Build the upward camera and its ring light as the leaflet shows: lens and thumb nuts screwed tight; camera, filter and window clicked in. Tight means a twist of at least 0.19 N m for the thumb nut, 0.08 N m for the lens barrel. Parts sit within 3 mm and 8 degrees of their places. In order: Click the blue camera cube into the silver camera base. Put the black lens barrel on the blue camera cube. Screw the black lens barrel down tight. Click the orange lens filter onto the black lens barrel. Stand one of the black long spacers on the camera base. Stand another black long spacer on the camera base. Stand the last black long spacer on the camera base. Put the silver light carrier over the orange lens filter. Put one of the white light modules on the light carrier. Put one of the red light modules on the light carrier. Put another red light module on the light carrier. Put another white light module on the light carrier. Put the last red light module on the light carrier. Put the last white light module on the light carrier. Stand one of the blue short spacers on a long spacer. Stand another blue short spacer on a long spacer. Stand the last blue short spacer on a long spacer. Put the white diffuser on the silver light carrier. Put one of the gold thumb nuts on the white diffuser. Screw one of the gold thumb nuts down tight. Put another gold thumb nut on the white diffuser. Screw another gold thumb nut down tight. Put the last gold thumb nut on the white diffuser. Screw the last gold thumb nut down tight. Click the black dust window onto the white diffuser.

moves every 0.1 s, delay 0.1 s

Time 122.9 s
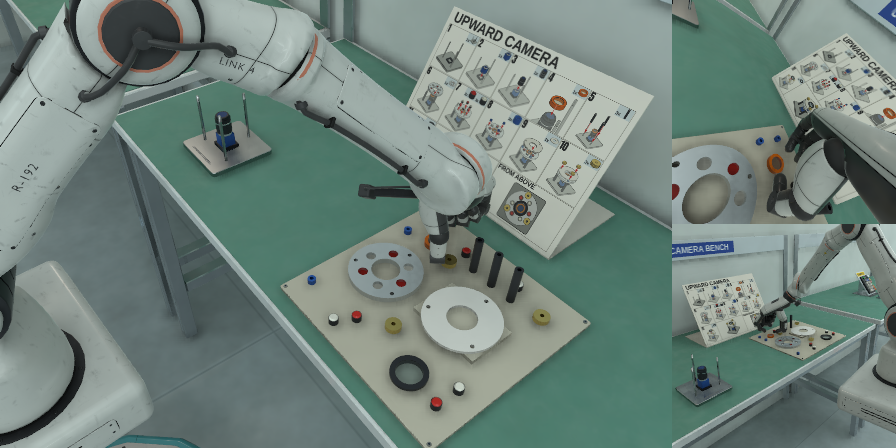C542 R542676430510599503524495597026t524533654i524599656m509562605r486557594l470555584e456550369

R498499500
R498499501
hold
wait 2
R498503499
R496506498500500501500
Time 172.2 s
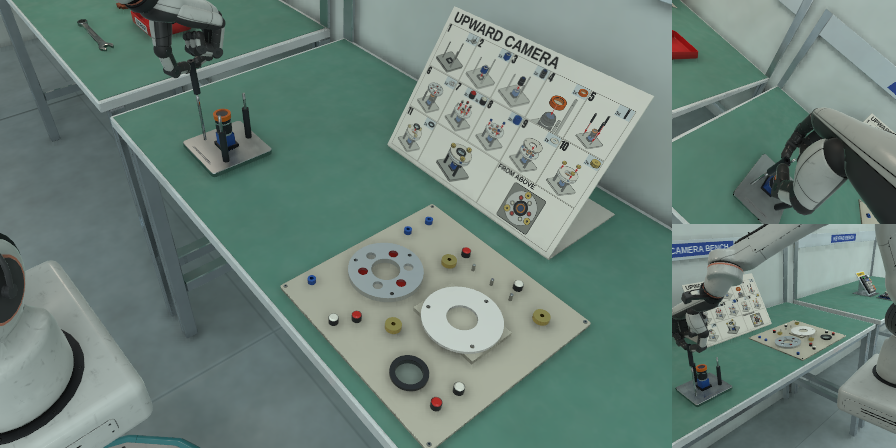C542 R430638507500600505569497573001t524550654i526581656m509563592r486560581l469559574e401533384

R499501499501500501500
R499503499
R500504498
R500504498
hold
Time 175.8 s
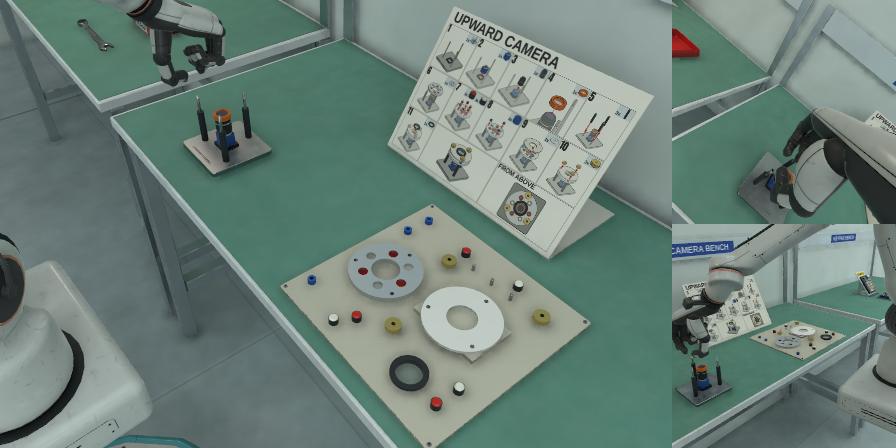C542 R429642507499600505569497573009t524545654i525589656m509561604r486556592l470555583e401533385

R501499499l500501502
R501498499t501497501i500503500
R503492496t500491501i499508500
R506487492t499486503i498513503
R512491486497501498500t495485512i497515513
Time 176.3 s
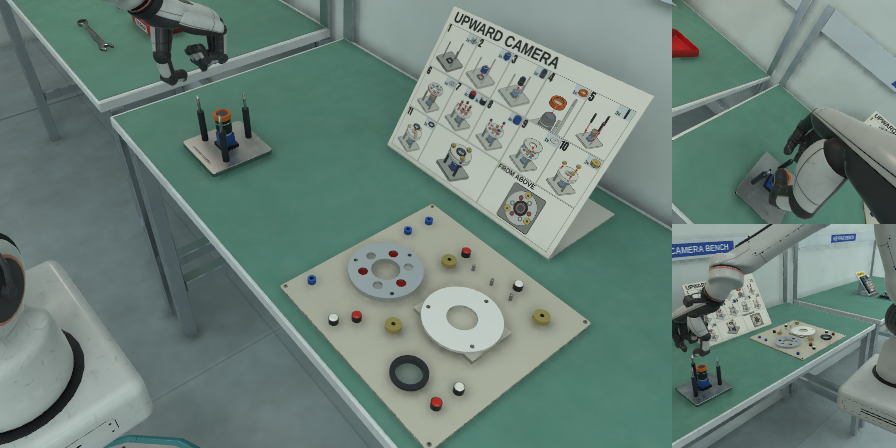C542 R431639506499600505569497573023t524536656i524598658m509562606r486557593l470556585e401532383

R518500480494503496500t497486518i498515520
R526506473492504494500t502485516i499511514
R531509468492504494500t502485508i500513506
R533510465491504494500t500482503i500517501
R534510464491504493500t501483501i500519501
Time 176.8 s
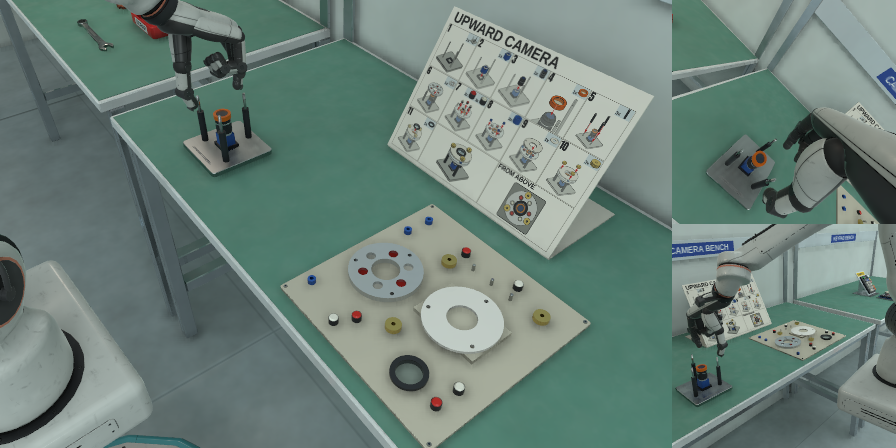C542 R446643490508599491573500568062t522509676i521624678m509562606r486557593l470556585e403531380

R533510465491504493500t502482500i500518500
R533510465491504493500t499485500i500513500
R534511464490504493500i500507499
R535511463490504493500
R534512464490504493500
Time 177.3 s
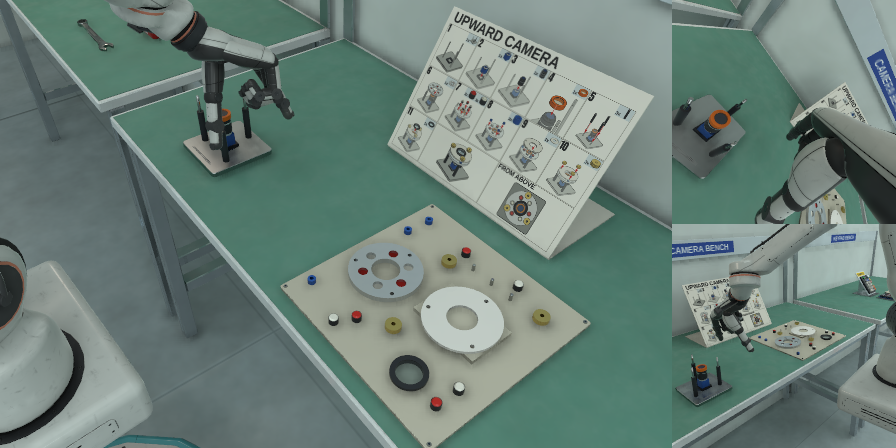C542 R465649470518595474578503562094t522488676i521645677m509562606r486557593l470556585e406531379

R533511465491504493500
R534511465491504492500
R535511463490504492500
R534512464490504493500
R535512464491504493500
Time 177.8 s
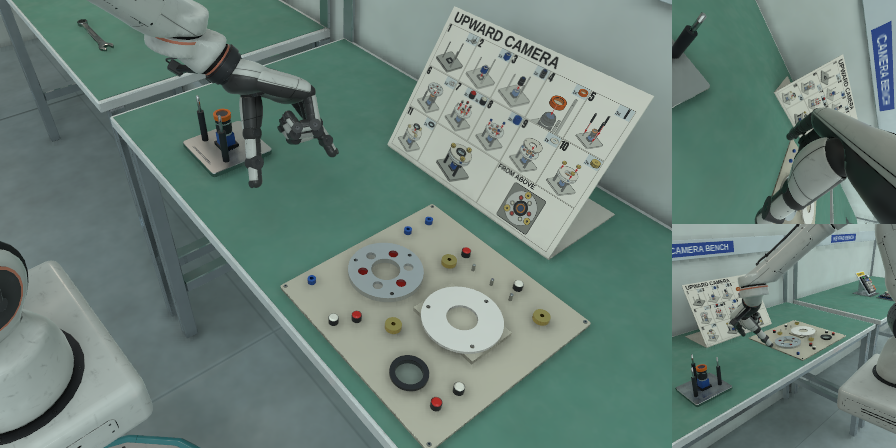C542 R484655450526586456583503556094t521488676i521645677m509562606r486557593l470556585e411533382

R534512464491504492500
R534513463490504492500
R535512463490504492500
R534512465491504493500
R534512465491504493500
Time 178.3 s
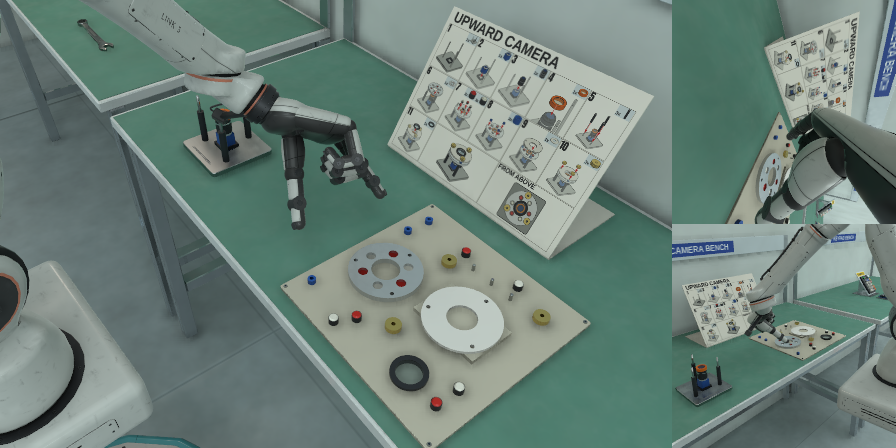C542 R503661429531573440588502548094t521488676i521645677m509562606r486557593l470556585e419537387

R533512466491503492500
R528513470492503493500
R521514477494502494500
R513515486496501496500
R505516493
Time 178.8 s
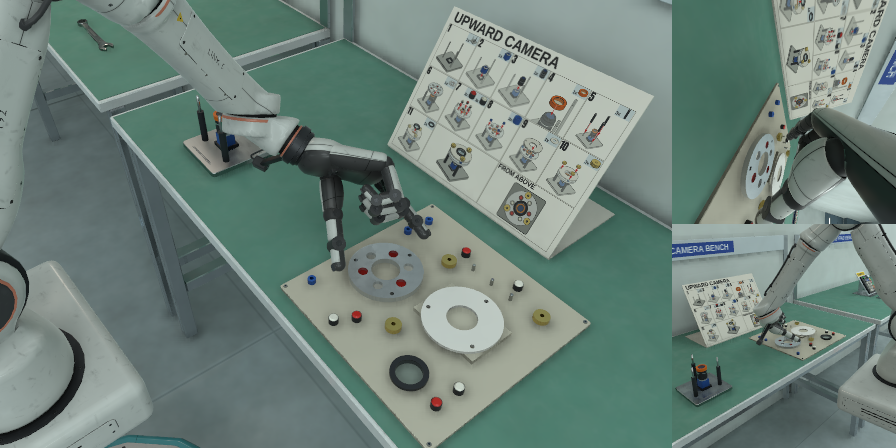C542 R517668415534562429590499543094t521488676i521645677m509562606r486557593l470556585e429543393

R502510497
R500503499
hold
hold
hold
hold
